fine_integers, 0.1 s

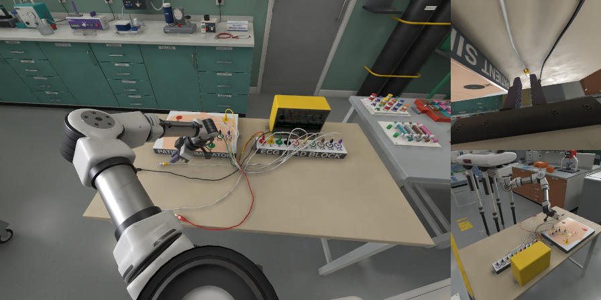R 784 86 868, 17 67 -72, -98 22 -2, 17. Base. Camera 247 -17 1464, 66 -15 -74, -22 -98 0
78405,8567,86812,-15501,19197,5951,1720,0,0,0

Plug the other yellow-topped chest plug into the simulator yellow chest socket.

78815,10319,86413,-15683,19080,6025,1720,5,12,4
